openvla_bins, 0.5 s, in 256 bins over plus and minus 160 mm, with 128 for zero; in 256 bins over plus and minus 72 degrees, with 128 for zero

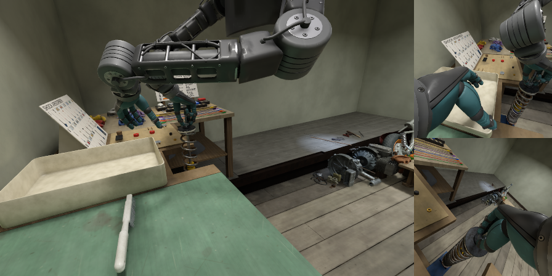R -87 -63 804, 6 94 35, 74 -28 62, 13, tips 15 32 124, 24 58 125, 6 63 125, -10 40 63. L -182 -47 599, 36 66 66, 79 16 -59, 91, tips 15 6 124, 21 -99 125, 4 -100 125, -13 -99 121. Base. Camera 1182, -7 -94 -35

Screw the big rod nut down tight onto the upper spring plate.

130 129 126 133 203 156 0 129 132 126 127 125 127 128 125 126 128 129 124 128 128 128 128 128 128 241 128 128 128 128 128 128 128 128 128 128 128 128 128 128 128
